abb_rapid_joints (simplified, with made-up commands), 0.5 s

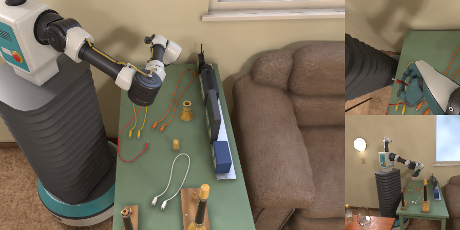R joints -14 75 120 105 -83 14, 230 -309 935, -77 28 -57, 62 51 -60, 0, tips 18 35 106, 19 54 108, 6 45 62, -10 43 56, -22 42 51. Torso joints 380. Base. Camera -580 -967 1922, 56 33 -76, 52 -86 1
MoveAbsJ [-14.4,74.9,120.3,104.7,-82.7,13.5], v10, fine, tool0;
g_MoveTo 0.1;
Set_thumb [17.7,34.7,106.1];
Set_index [19.0,54.4,108.1];
Set_middle [6.3,45.2,62.3];
Set_ring [-10.4,42.6,55.9];
Set_little [-22.3,41.7,50.6];
Set_torso [379.6];
Set_base [0.0,0.0,0.0];

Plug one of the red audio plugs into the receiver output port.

MoveAbsJ [-13.2,68.8,117.7,89.9,-76.3,47.0], v150, fine, tool0;
g_MoveTo 0.0;
Set_thumb [17.7,39.6,103.3];
Set_index [19.8,50.0,105.4];
Set_ring [-10.6,42.8,55.8];
Set_little [-22.0,41.7,50.4];
Set_base [-0.1,-0.1,0.0];
